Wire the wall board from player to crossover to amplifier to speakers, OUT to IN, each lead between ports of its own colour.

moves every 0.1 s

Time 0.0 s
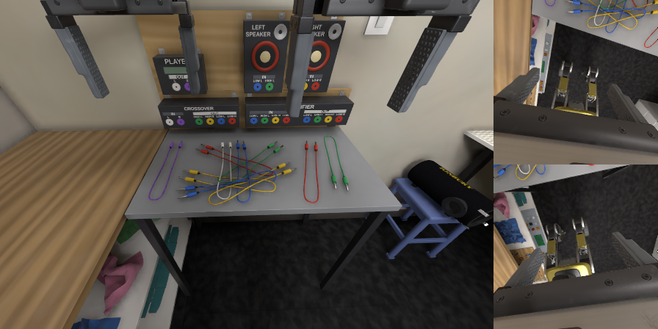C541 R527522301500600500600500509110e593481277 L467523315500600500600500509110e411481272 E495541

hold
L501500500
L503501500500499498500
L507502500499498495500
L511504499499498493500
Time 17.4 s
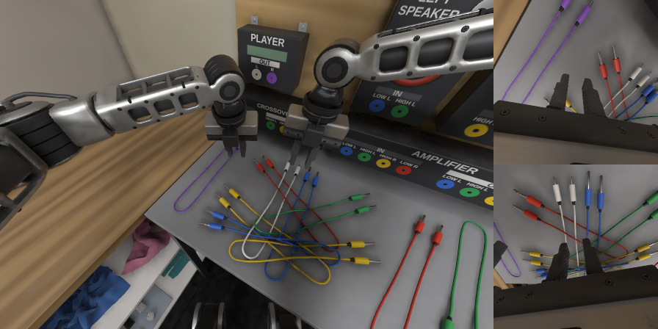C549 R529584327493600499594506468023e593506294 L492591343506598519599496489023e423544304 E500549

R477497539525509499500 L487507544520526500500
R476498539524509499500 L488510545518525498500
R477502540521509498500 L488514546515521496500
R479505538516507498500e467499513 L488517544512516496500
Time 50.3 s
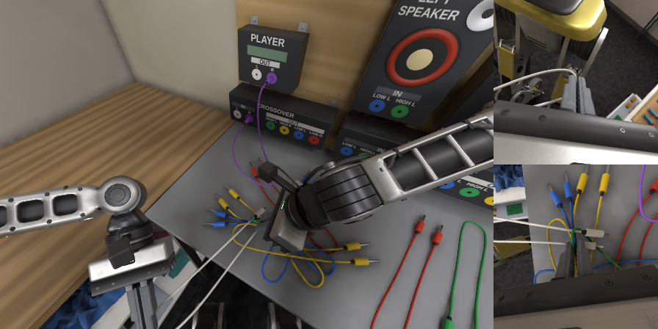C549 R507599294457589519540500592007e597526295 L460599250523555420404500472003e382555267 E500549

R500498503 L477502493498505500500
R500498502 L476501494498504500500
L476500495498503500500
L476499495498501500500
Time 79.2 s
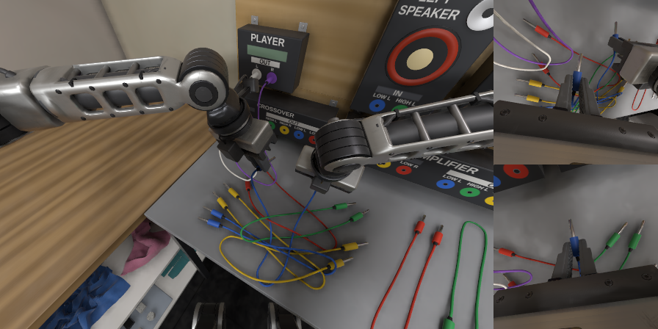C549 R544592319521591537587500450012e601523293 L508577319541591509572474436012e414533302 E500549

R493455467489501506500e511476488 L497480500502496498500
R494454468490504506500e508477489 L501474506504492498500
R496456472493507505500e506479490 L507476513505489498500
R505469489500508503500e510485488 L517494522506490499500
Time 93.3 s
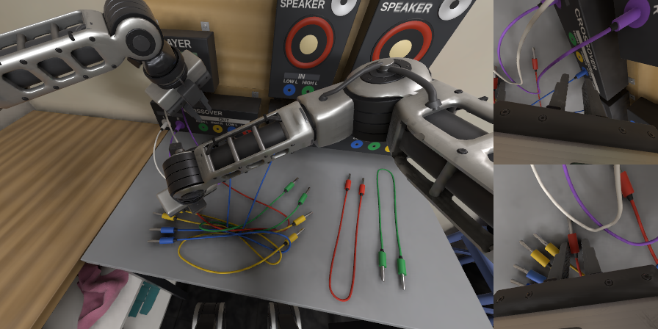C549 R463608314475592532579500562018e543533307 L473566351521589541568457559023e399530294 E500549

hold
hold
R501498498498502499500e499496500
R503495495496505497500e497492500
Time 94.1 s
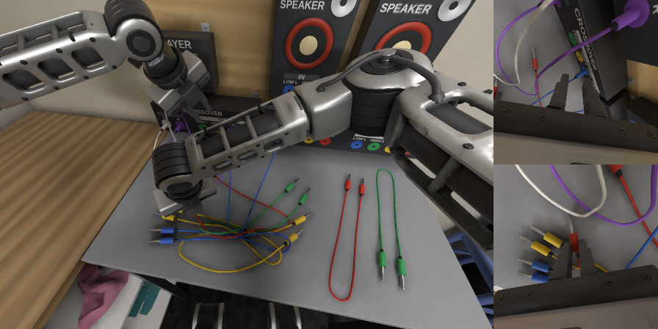C549 R466606309488597523587500548012e540530307 L473567351521589541568457559023e399530294 E500549

R509487484491510495500
R509483488
R517477491500502499500 L503498496
R529471492503503499500 L507496488499500500500
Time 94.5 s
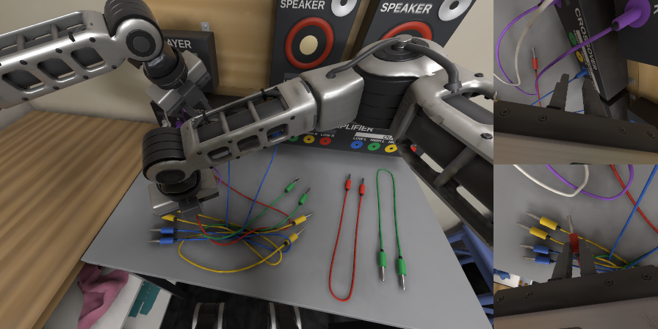C549 R471598303494598516592499540012e543526308 L473567350521589541568457559023e399530294 E500549

R540471493505505498500 L512492478495500501477
R547477496505508497500 L515489469489500501500
R551484500505510498500 L515491466485500502500
R553488502505511498500e542484495 L513497467484500503500
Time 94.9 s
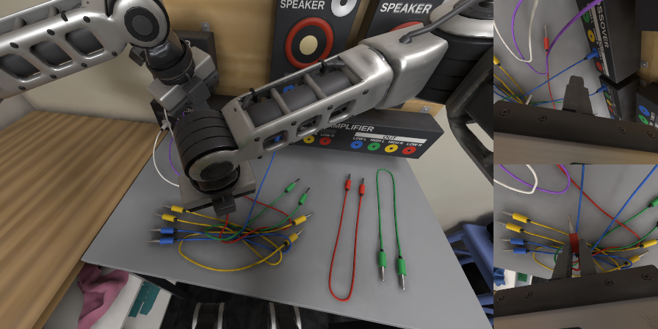C549 R490588301498597524595494529012e559518308 L479563339520594528568466565000e403528297 E500549

R553491503504511499500e546487492 L509509475485498505500
R553492503503512500500e549490488 L503525486487495508500
R553492504501512502500 L499536495491494511500e517505510
R553490506500511503500 L496536501496494514500
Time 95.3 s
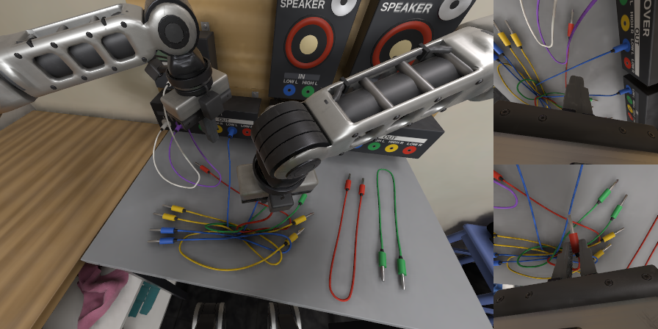C549 R514584303502596528599494512012e581513302 L481572331508599511567487573000e410528300 E500549

R552487508500509503500 L495531503501495516500
R549485512500507503500 L496528504505496516500
R540484515500505502500 L496527504507497516500
R527485516500503501500 L496527504508498515500
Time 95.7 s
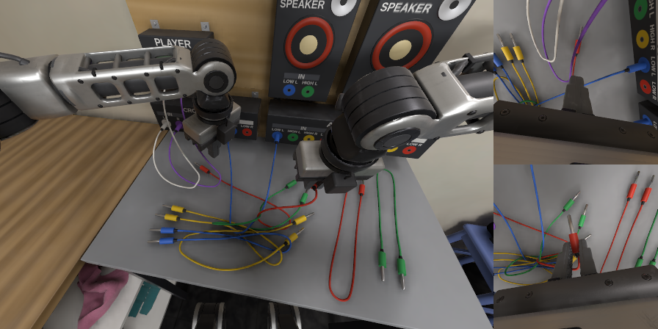C549 R534577307500596528600500501012e605513287 L479585333483597515563499577000e419530304 E500549

R514489512 L496529504509498514500
R505495506 L495533505510499513500
L496533504509499510500e515511503
L496528503505500505500
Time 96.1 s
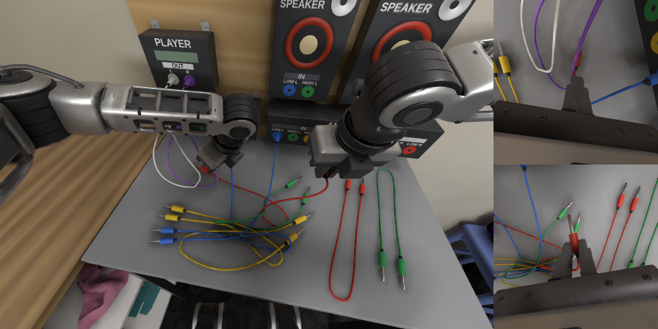C549 R538575311500596528600500500012e608513284 L477598335465589528562500579000e427535306 E500549

L493519506502500502500
L486511511
L483504513500500500524
L485501512
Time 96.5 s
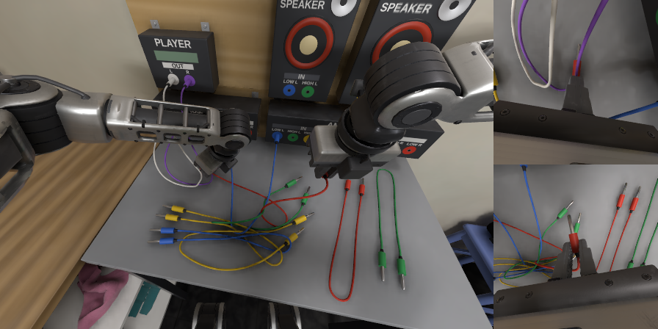C549 R538575310500596528600500500012e608513284 L472604339463588529562500579009e425537306 E500549

L491500508
hold
hold
L500500500
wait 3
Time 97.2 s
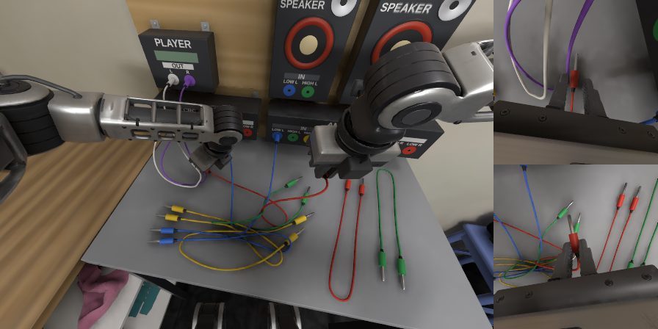C549 R538575310500596528600500500012e608513284 L469604341463588529562500579024e423537305 E500549

L509499495501495500500
L517500491501491500500
L513507493
L504515498500498500500
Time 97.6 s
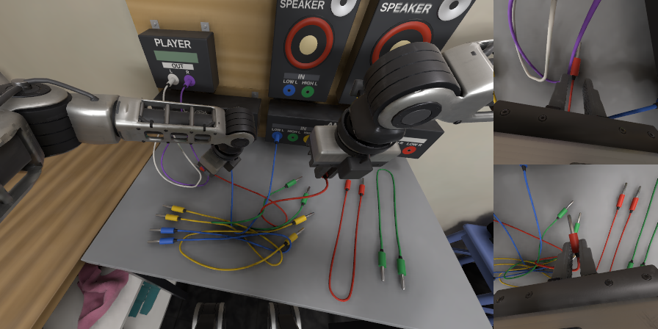C549 R538575310500596528600500500012e608513284 L474605338461588527555499583024e428539306 E500549

L500513500e502503500
L499506500
L497501499
L494501498
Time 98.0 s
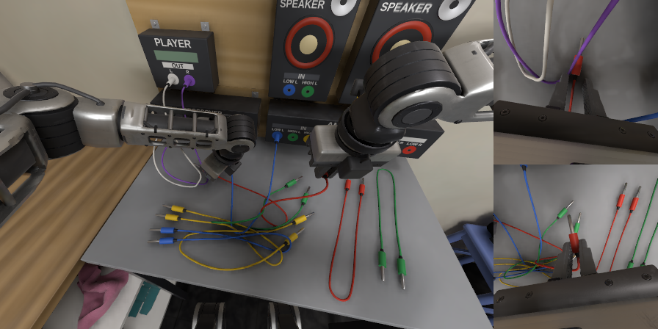C549 R538575310500596528600500500012e608513284 L474608338461588527555499584024e428540306 E500549

L490501502
L488501506
L490501507
L493502506
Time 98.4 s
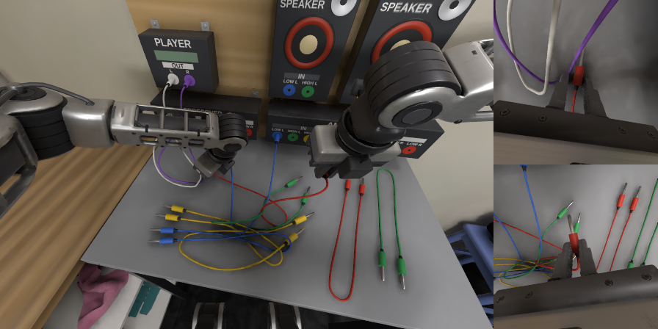C549 R538575311500596528600500500012e608513284 L470608340461588526555499584024e425540305 E500549

L496502504
L498502503500500500476
hold
hold
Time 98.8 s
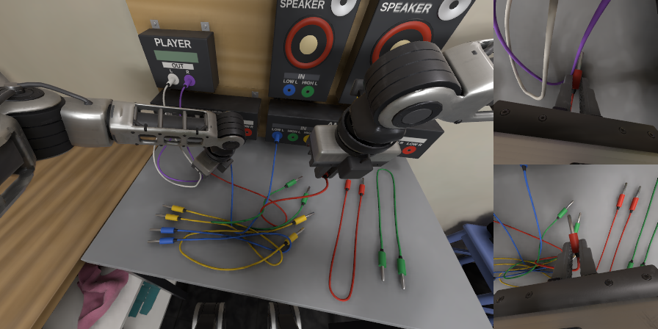C549 R538575311500596528600500500012e608513284 L469608341461588526555500584012e425540305 E500549

hold
L501501501500501500500
R500500500 L505499498498505497500
L510496493496510494500
L514494488494514492500
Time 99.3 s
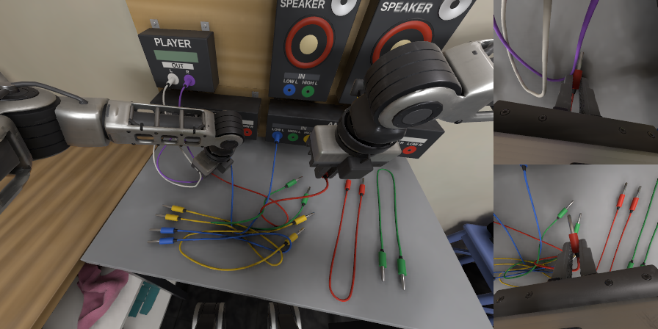C549 R538575310500596528600500500012e608513284 L471608339466590526561500579012e423539305 E500549

L518493485493516492500
L518491482492517492500
L517489482491516492500
L510487488494510495500e495493499
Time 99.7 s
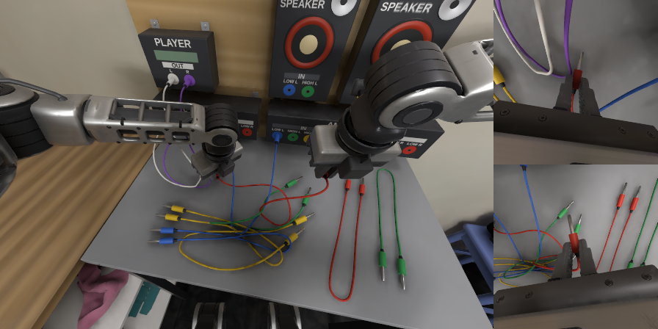C549 R538575310500596528600500500012e608513284 L478604332483596521578500562012e419538304 E500549

L504485496e497491500
L501481499e499487501
L500478500e500488501
L499485500e499494500
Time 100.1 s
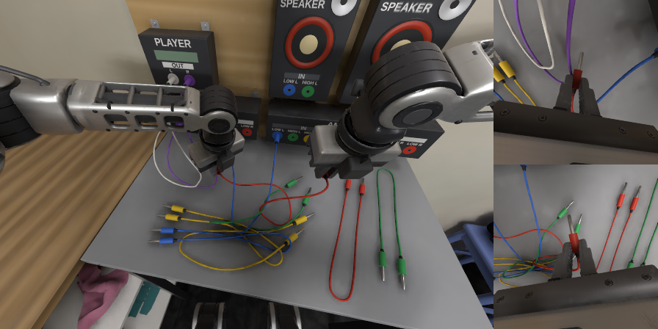C549 R538575310500596528600500500012e608513284 L479596331485597520580500560012e418533304 E500549

Le500498500
hold
hold
hold
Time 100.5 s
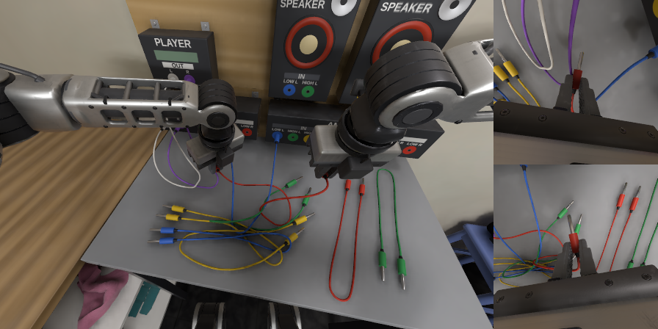C549 R538575310500596528600500500012e608513284 L479595331485597520580500560012e418532304 E500549

L501496501501503500500
L503492501502507501500
L504487501503511502500
L505484501504515503500
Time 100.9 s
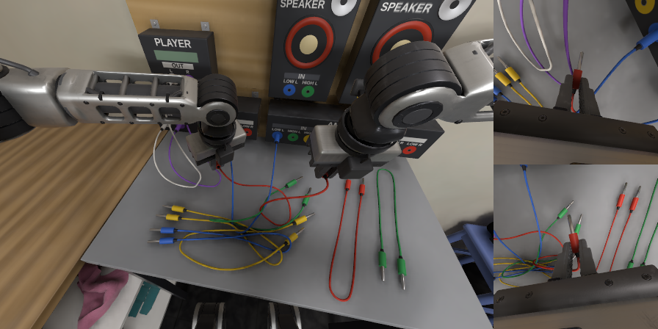C549 R538575310500596528600500500012e608513284 L480590331486596525587500549012e418531304 E500549

L505483502504517503500
L506483502504517502500
L508486503505516501500
R501501501 L510490505505516501500
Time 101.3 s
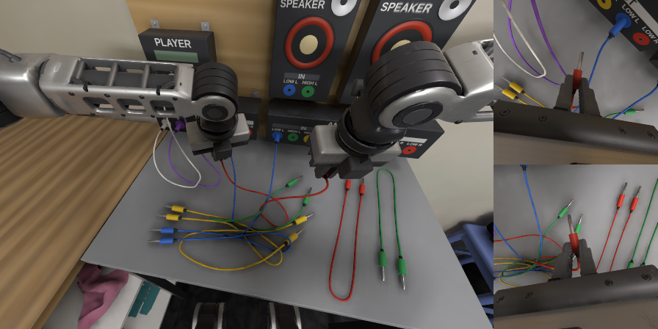C549 R538575310500596528600500500012e608513284 L484584332491593535597500526012e417526304 E500549

R505504508502502500500 L512494507505516501500
R511509517504504500500 L514497509505517501500e503495501
R518515527507507500500e508508494 L516501511505517501500e506496501
R523520535510509500500e507511494 L518504513505516500500
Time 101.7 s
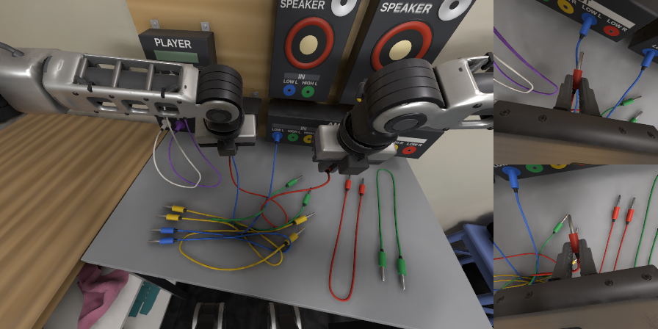C549 R544580319503593535600500492012e610515282 L490583337499590543600500501012e419525304 E500549

R524523540511509499500e507513496 L520509516505516499500
R522524539510508499500 L519512518505515499500
R515521531506505499500 L513514518503510500500
R508517520 L507514515501504500500
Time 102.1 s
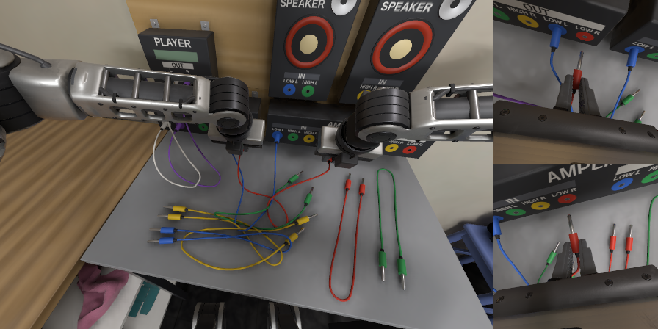C549 R551589334508589545599500483012e611521282 L497588344508588547599500483012e422528305 E500549

R503509510501500500500 L503509509
R500503503 L501503503
hold
hold
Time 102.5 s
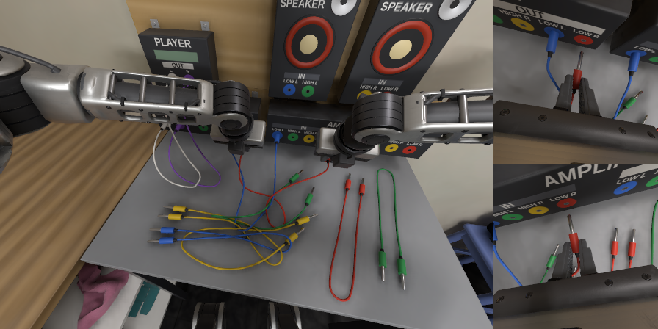C549 R552591336508589546599500483012e611522282 L497590346508588547599500483012e423529306 E500549

R501499506 L500499505
R502498511 L500499510499501500500
R502498511 L501500510
R501499509 L501500508500500500500
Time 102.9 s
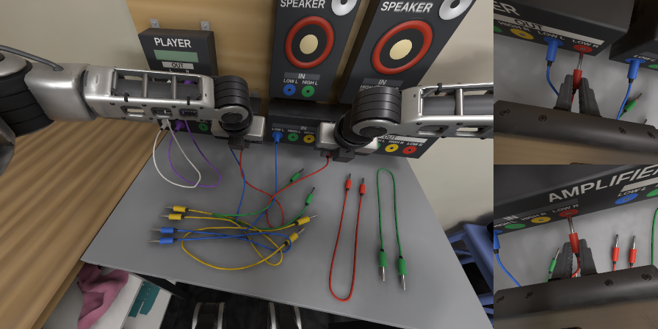C549 R553590339508589545599500483012e611522283 L497590349508588546598500482012e424529306 E500549

R501500507 L502499507
R501500506 L501500507
R501500505 L501500504
hold
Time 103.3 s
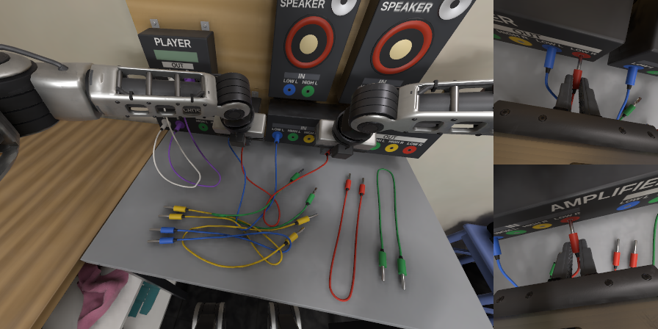C549 R553590342508589545599500483012e610522284 L498590351508588547598500483012e425530306 E500549

hold
L500500500
hold
R500499500 L500500501
R500499501 L500500503
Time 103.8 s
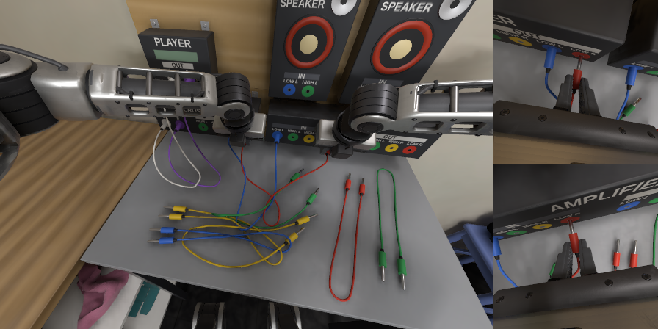C549 R553590342508589545599500483012e610522284 L498590351508588547598500483012e425530306 E500549

R500499503 L501500505
R501499504 L501499509
R501499505 L501499513501500500500
R502499509 L501499516
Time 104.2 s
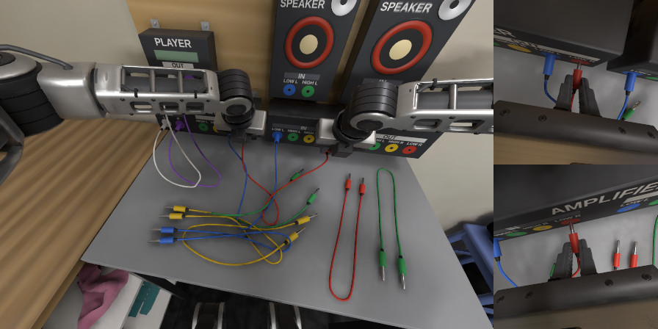C549 R553590343507589545599500483012e610522284 L498590355508588546598500482012e426530307 E500549

R503498513502500499500e495496504 L501498517e506498500
R504498518 L501498519e505498501
R504497519 L500497519503500499500e504499501
R505497522 L500497518504500499500e503498501
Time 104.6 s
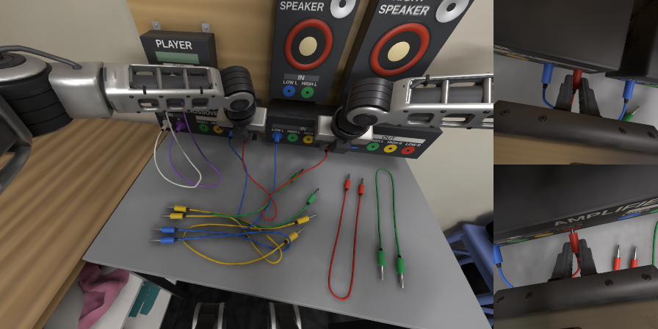C549 R554591347508590544599499483012e608522287 L499590358508589545598500482012e428531308 E500549

R505497522505501500500 L500497519e503497501
R505497520 Le500499500
R505496521
hold
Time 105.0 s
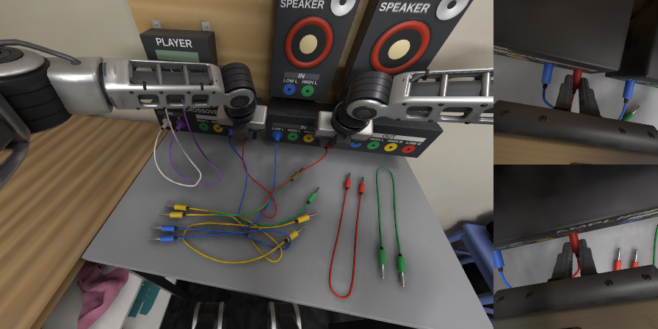C549 R554590348507590543599500483012e608522288 L499589359508589544598500482012e429529309 E500549

hold
R503498511505500499500 L500498510504500499500
R500499502504500499500 L500499502503500499500
R500499499 L500499499
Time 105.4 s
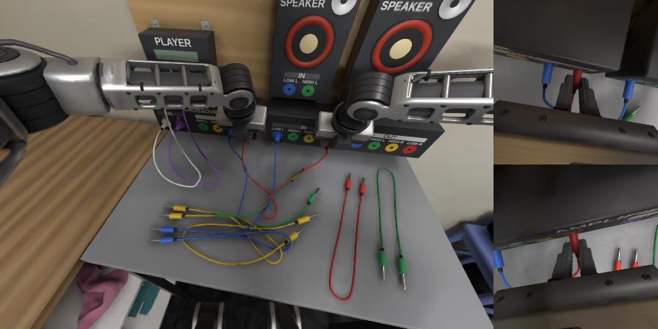C549 R554590347508590543599500483012e608521286 L499589357508589545598500482012e428529307 E500549

R500499499503500500511 L500499499502499500511
hold
hold
hold
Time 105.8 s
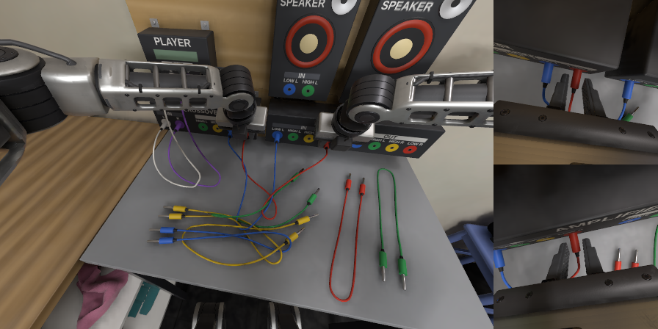C549 R554589347508589546599500483023e609522285 L499589357508588547599500483023e427529307 E500549

R499499499500500500500 L499499499
R499491494 L499491495
R498482490e502489496 L499482490
R500480489 L500482485500501500500
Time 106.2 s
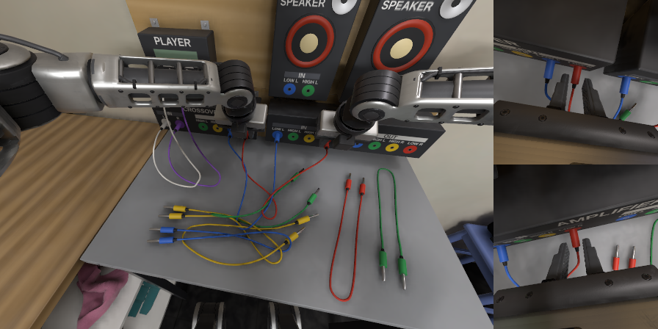C549 R553586344508589546599500483023e609520284 L498585354508588547599500483023e426527306 E500549

R504482489 L502486481500502500477
R515483487498500500500 L512490472500505500500
R527482483497500500500 L521489463501508500500
R536487484496500501500 L528492460502512501500
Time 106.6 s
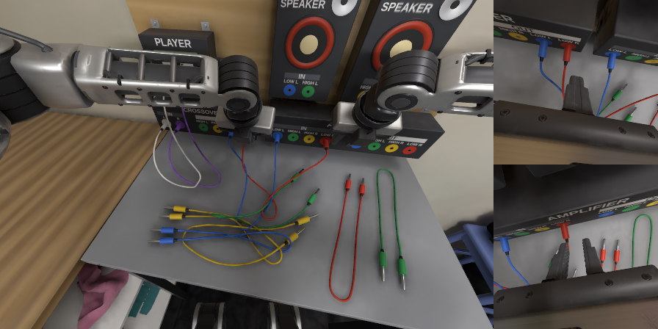C549 R560578338508590544599500483023e616518276 L503580342512588547597500476000e426524306 E500549

R538492487496500501500 L531495462502515501500e515493503
R531496493 L532498464501516500500
R521498498 L533500466500517500500
R511500500 L534504467500517500500
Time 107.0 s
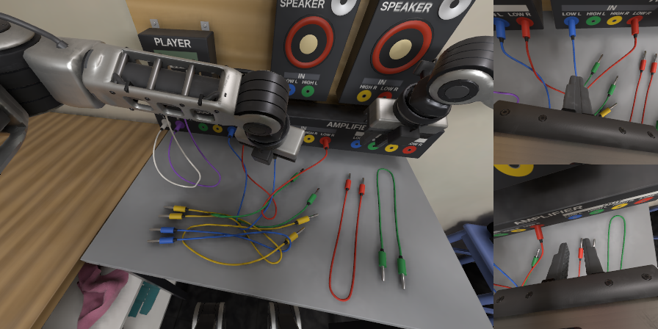C549 R573576335507591541599500483023e622520264 L517579327522587545589502454000e433523308 E500549

L536509469499516500500
L535518473498513500500
L534527480498510500500
L530536488499506500500e529519499
